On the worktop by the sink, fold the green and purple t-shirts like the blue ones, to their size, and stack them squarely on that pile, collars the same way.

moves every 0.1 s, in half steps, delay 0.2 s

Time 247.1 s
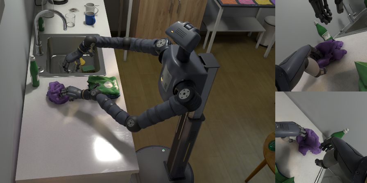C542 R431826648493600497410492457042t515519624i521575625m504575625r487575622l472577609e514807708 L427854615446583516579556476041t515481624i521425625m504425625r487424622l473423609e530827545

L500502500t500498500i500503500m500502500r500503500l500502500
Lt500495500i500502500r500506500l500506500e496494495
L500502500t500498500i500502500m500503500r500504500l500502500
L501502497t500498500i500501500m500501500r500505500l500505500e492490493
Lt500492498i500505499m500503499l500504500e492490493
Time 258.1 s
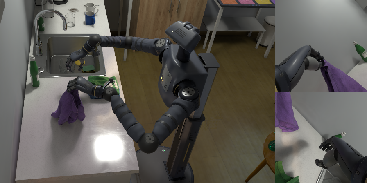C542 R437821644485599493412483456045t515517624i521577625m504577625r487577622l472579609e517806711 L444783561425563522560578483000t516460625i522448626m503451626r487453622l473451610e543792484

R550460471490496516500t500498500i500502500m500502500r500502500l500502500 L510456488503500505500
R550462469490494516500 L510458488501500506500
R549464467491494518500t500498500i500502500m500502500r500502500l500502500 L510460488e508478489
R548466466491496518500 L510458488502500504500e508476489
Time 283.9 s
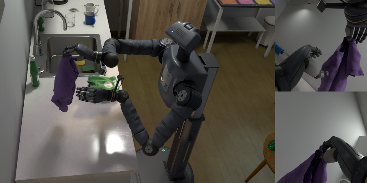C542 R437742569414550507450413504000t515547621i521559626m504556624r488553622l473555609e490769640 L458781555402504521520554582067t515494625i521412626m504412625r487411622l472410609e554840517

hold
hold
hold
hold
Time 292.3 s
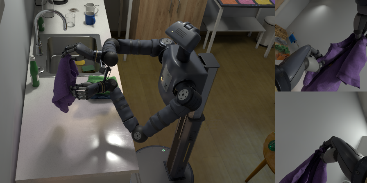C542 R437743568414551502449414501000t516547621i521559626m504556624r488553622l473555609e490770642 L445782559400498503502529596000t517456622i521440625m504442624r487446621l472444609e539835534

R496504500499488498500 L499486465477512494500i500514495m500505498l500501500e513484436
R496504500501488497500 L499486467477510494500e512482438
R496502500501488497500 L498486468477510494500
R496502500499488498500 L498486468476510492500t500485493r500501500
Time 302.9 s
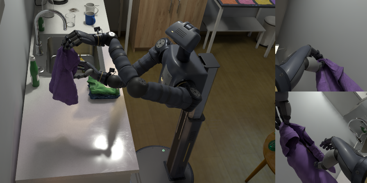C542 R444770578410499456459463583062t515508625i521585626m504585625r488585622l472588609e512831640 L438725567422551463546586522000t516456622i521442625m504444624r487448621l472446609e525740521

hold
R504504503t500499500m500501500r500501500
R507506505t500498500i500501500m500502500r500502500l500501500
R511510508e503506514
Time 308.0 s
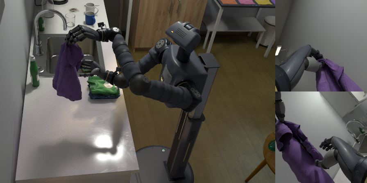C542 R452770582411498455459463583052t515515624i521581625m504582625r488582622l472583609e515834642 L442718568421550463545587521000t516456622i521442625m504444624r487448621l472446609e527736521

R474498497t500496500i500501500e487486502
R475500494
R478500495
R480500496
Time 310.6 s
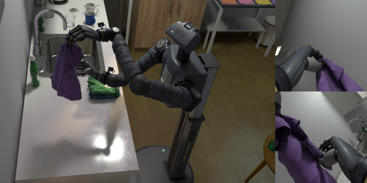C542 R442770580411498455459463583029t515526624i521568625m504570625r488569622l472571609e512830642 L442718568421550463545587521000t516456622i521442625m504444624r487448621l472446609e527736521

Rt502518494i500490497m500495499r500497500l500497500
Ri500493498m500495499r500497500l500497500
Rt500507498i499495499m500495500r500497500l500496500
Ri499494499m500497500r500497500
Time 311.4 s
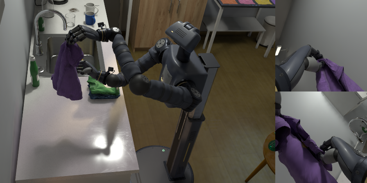C542 R442770580411498455459463583001t516544620i521559624m504562624r488561622l472562609e512830642 L442718568421550463545587521000t516456622i521442625m504444624r487448621l472446609e527736521

Rt501511496
hold
Rt501512495i500489496m500497499r500498500l500499500
Ri500488496m500496499l500498500
hold
Rt501512495
Ri499488496r500499500
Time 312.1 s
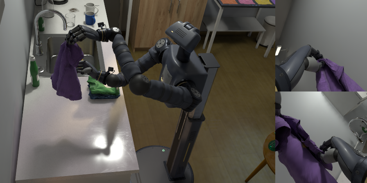C542 R442770580411498455459463583000t517545621i521559625m504559624r488555622l472557609e512830642 L442718568421550463545587521000t516456622i521442625m504444624r487448621l472446609e527736521

Rt501513495
Rm501496499l500499500
Rt501514494i500487495
Rm500495498r500499500
Rl500499500
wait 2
R498498501503498501500 L500500496
R496496500507496501500 L500502487502504499500
R494494501512496501500 L500504478501506497500
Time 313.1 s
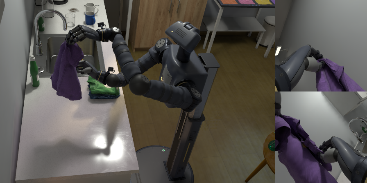C542 R442770580411498455459462583000t517545622i522559625m504558624r488553622l472555609e512830642 L442718568421550463545587521000t516456622i521442625m504444624r487448621l472446609e527736521

R495492498516494501500 L500508469501508497500
R492490497521492501500 L500512464501512497500
R489488501523490502500 L500512460501514497500
R489488501525490501500 L500512458501512497500
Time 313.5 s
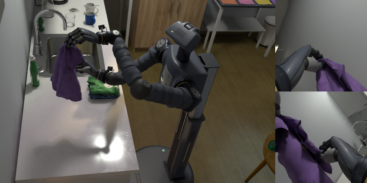C542 R441769580413502451456454577000t517545622i522559625m504558624r488553622l472555609e510829645 L442719563421551467547586520000t516456622i521442625m504444624r487448621l472446609e528738516

R489488501525490501500e479478535 L498516459501512497500e524518448
R490488498525490501500e479476535 L498516459501514497500e526518449
R490488498525490501500e480476532 L500516458501514497500e526520452
R490488498523490502500e482476531 L500518460501514497500
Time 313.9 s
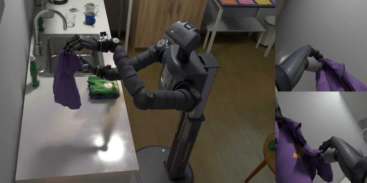C542 R439766579416511446451441564000t517545622i522559625m504558624r488553622l472555609e506826651 L441722554419553475550585515000t516456622i521442625m504444624r487448621l472446609e532742505

R490488498523490502500 L499518461501514497500
R490488498525490501500 L499518461501512497500
R489488501525490501500 L499520462501512497500
R489488501525490501500 L498520463501514497500
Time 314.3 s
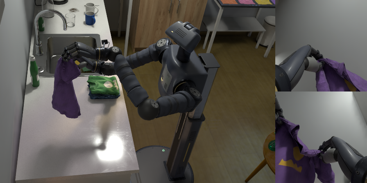C542 R437764579420520443448430549000t517545622i522559625m504558624r488553622l472555609e502821658 L441726546418555484553584511000t516456622i521442625m504444624r487448621l472446609e538747494

R490488498525490501500 L498520463501514497500
R490488498523490502500 L498522463501514497500
R490488498523490502500e484460530 L499522465501512497500
R490488498525490501500e483456528 L499524465501512497500e531516472
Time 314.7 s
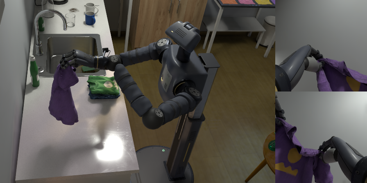C542 R434762578424530442446422531000t517545622i522559625m504558624r488553622l472555609e499814664 L441731538418556492556583506000t516456622i521442625m504444624r487448621l472446609e543753487

R491488495525490501500e485456525 L499524465499514498500e532514473
R491486495523490502500 L499526465499514498500
R490486494523490502500 L499528465501514497500
R491488491525490501500 L499532465501512497500
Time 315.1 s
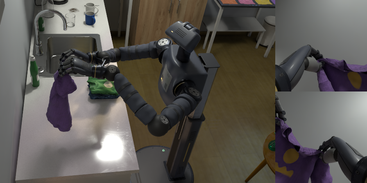C542 R432761578427538443445418514000t517545622i522559625m504558624r488553622l472555609e495805669 L440736532418558499558582501000t516456622i521442625m504444624r487448621l472446609e549756481

R492488493525490501500 L497530466501512497500
R492488493525490501500 L498532468499514498500
R492486493523490502500 L499532470498514496500
R491486491523490502500 L498534468500514496500
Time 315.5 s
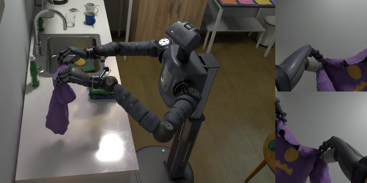C542 R430758576431549446446416493000t517544622i522559625m504558624r488553622l472555609e493796673 L440743524420559508559581495000t516456622i521442625m504444624r487448621l472446609e555760476

R493486490523490502500 L497532470501514497500
R493490490523492502500 L498530474499510498500
R494492492519492502500e496454506 L498526479499508498500
R496492495513494500500e497466504 L499522485499508498500e512488497
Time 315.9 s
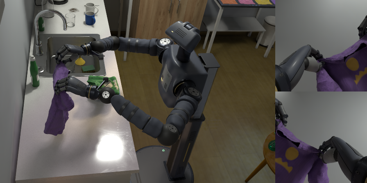C542 R429756574434557451448418474000t517544622i522559625m504558624r488553622l472555609e491786674 L439751518422561516560579488000t517456622i521442625m504444624r487448621l472446609e560762473

R499492498509496500500e498478501 L499514489500506500500e510486497
R500496500504498500500 L500506496
R500500500 L501504497
hold
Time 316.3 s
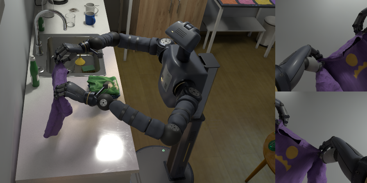C542 R428755573436561454450421464000t517544622i522559625m504558624r488553622l472555609e491779675 L439754515423561520560579485000t517456622i521442625m504444624r487448621l472446609e562760472

hold
hold
hold
hold
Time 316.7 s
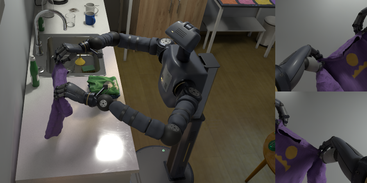C542 R428755573436561454450421464000t517544622i522559625m504558624r488553622l472555609e491778675 L439755515424561520560579485000t517456622i521442625m504444624r487448621l472446609e563761472

hold
hold
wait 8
R491504500 L490504498
R479510497 L478510495
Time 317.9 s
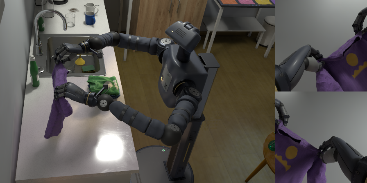C542 R428755573436561454450421464000t517544622i522559625m504558624r488553622l472555609e491779675 L439755515424561520560579485000t517456622i521442625m504444624r487448621l472446609e563761472

R466518494 L465518492
R460526495 L460524491
R460532495 L462530490
R465534497 L466534490
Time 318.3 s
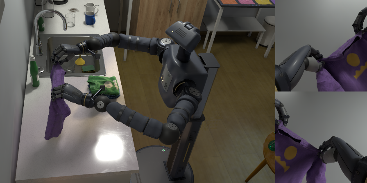C542 R424756572436561454450421464000t517544622i522559625m504558624r488553622l472555609e490779673 L435757514424561520560579485000t517456622i521442625m504444624r487448621l472446609e559760474

R477536498 L476538492497502499500
R487538500502502499500 L487538495
R502540504 L502536499500500500500
R517542507500500500500 L517542498
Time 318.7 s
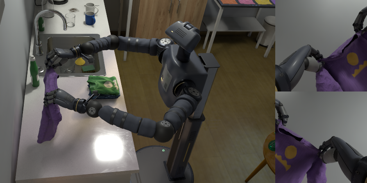C542 R416764571436561454450421464000t517544622i522559625m504558624r488553622l472555609e490783671 L427764512424562520560578484000t517456622i521442625m504444624r487448621l472446609e554759477

R529542508 L530542499
R537540508e511534523 L539542503
R540540509e512530525 L541540507
R538538510 L539536508
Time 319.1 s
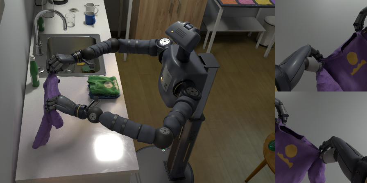C542 R419773572436562454450421464000t517544622i522559625m504558624r488553622l472555609e492790673 L430773512424562520560578484000t517456622i521442626m504444624r487448621l472446609e556771474

R536536509 L537536508
R537536508 L539536508
R541536507 L539536508
R541534507 L541534507
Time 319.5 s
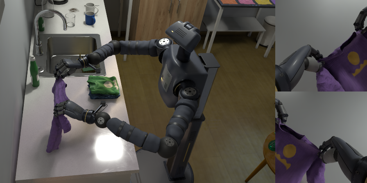C542 R426780574436562454450421464000t517544622i522559625m504558624r488553622l472555609e494797678 L437780513424562520560579484000t517456622i521442626m504444624r487448621l472446609e563782471

R542532508 L542534508
R540534509 L542532508
R539536508e515524517 L540534509
R539536508 L539536508
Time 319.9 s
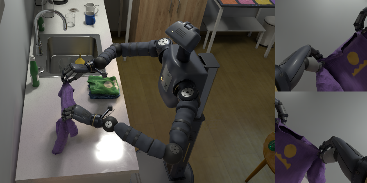C542 R436789575436562454450421464000t517544622i522559625m504558624r488553622l472555609e498804681 L447789514424562520560578484000t517456622i521442626m504444624r487448621l472446609e570790469

R539534508 L539536508
R539536508 L538534506
R539536508 L538536506501500502500
R539536508501500502500 L539536508
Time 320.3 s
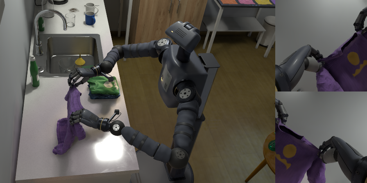C542 R444796577436562454450421464000t517544622i522559625m504558624r488553622l472555609e501810685 L456796516424562520560578484000t517456622i521442626m504444624r487448621l472446609e578796469

R539536508 L539536508
R539536508e522524514 L539536508
R539536508498500501500e522524514 L539536508
R537534508 L539536508
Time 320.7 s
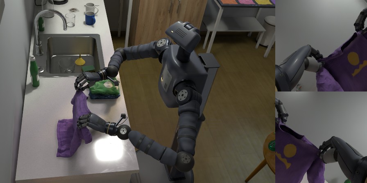C542 R453804579435561455450421464000t517544622i522559625m504558624r488553622l472555609e506817687 L464804518423561520559579485000t517456622i521442626m504444624r487448621l472446609e587803470

R539536508 L539536508499500503500
R539536508 L539536508
R539536508 L539536508
R539534508498500501500 L539534508
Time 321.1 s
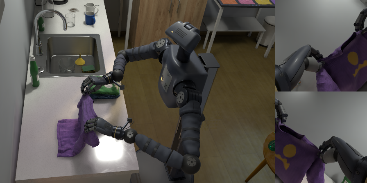C542 R461812580435560454451420465000t517544622i522559625m504558624r488553622l472555609e512822690 L472812519423561520559580484000t517456622i521442626m504444624r487448621l472446609e596809472

R539536508 L539536508501500502500
R539536508 L539536508
R539536508501500502500e531518514 L539536508
R539536508499500503500e531516514 L538534506501500502500
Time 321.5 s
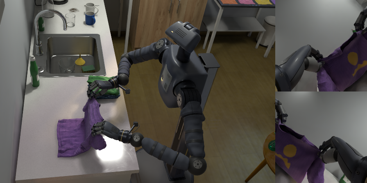C542 R470820582435560454451420465000t517544622i522559625m504558624r488553622l472555609e518828692 L481819521422560520558580485000t517456622i521442626m504444624r487448621l472446609e605816476

R539534508 L538536506
R540536509 L539536508
R540536509499500503500 L539534508
R539534508 L541534507501500502500
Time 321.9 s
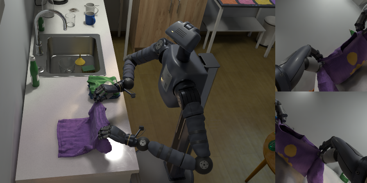C542 R478827583434559453452419466000t517544622i522559625m504558624r488553622l472555609e525833695 L489827522422559520557581485000t517456622i521442626m504444624r487448621l472446609e616822482

R539534508 L541536507
R539534508 L539536508501500502500
R539534508498500501500e530512512 L539534508
R539534508e530510512 L539534508
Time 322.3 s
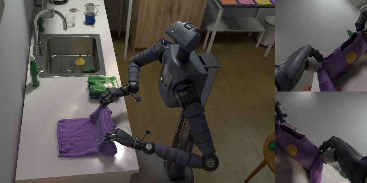C542 R486835585433558453453418466000t517544622i522559625m504558624r488553622l472555609e534837697 L498835524421558520556581486000t517456622i521442626m504444624r487448621l472446609e626826490

R542536508e532510511 L539534508499500503500
R542534508501500502500 L541534507
R542534508 L541534507
R540534509498500501500 L542532508
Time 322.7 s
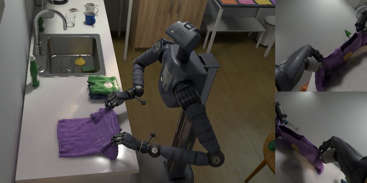C542 R494841586433557452453418467000t517544622i522559625m504558624r488553622l472555609e541839699 L506841525421557520555582486000t517456622i521442626m504444624r487448621l472446609e636829500

R542532508 L542532508
R542530508 L542530508e535498545
R537526507 L538526506
R532522507 L531520505
